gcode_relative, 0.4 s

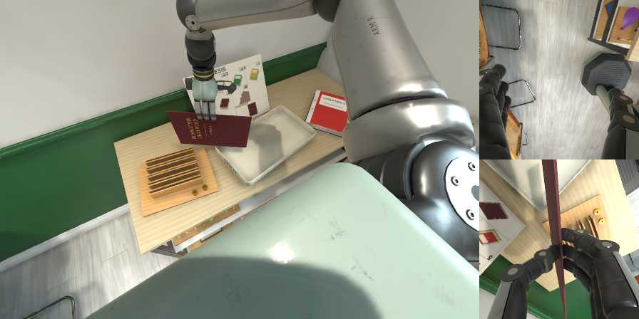R 579 -189 1084, -1 8 -100, -84 54 5, 0, tips 0 -6 143, 23 8 146, 0 8 146, -23 8 147. L 389 580 1131, 0 0 -100, 0 -100 0, 126, tips 0 76 145, 23 -74 147, 0 -74 147, -23 -74 147. Base. Head -32 58. Camera 115 -34 1553, 44 -28 -85, -52 -85 0

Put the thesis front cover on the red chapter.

T1 G91 G1 X-9.5 Y-113.9 Z7.4 A4.6 B3.5 C-28.2 S0.0
T2 G91 G1 X-0.1 Y-0.8 Z0.4
